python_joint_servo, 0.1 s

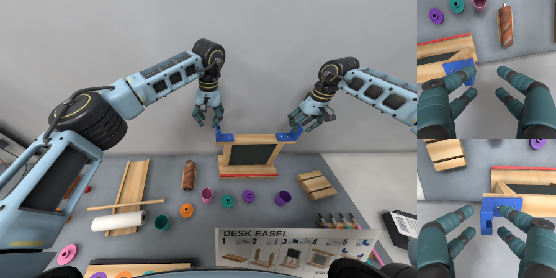R joints 104 58 -102 78 -84 90 107, 541 -386 301, 2 -1 -100, -3 100 -1, 33, tips 18 -25 131, 19 25 130, -19 24 131, -19 -25 131. L joints 95 3 -80 59 -92 101 135, 537 -13 343, 1 1 -100, 20 98 1, 28, tips 18 22 131, 19 -22 131, -19 -22 131, -19 22 131. Torso joints 751. Base. Head -1 48. Camera 134 -6 690, 67 -1 -75, -2 -100 0
right.servo_j([1.815, 1.010, -1.787, 1.354, -1.461, 1.572, 1.875])
right.gripper.move(0.033)
right.move_thumb(0.018, -0.025, 0.131)
right.move_index(0.019, 0.025, 0.130)
right.move_middle(-0.019, 0.024, 0.131)
right.move_ring(-0.019, -0.025, 0.131)
left.servo_j([1.651, 0.053, -1.391, 1.037, -1.606, 1.766, 2.356])
left.gripper.move(0.028)
left.move_thumb(0.018, 0.022, 0.131)
left.move_index(0.019, -0.022, 0.131)
left.move_middle(-0.019, -0.022, 0.131)
left.move_ring(-0.019, 0.022, 0.131)
torso.move(0.751)
base.move(0.000, 0.000, 0.000)
head.move(-0.022, 0.837)

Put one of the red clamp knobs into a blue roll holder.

right.servo_j([1.859, 0.996, -1.764, 1.327, -1.450, 1.637, 1.864])
right.gripper.move(0.034)
right.move_index(0.019, 0.025, 0.131)
left.servo_j([1.621, 0.360, -1.369, 1.367, -1.574, 1.797, 2.003])
left.gripper.move(0.029)
left.move_thumb(0.018, 0.023, 0.131)
left.move_index(0.019, -0.023, 0.131)
left.move_ring(-0.019, 0.023, 0.131)
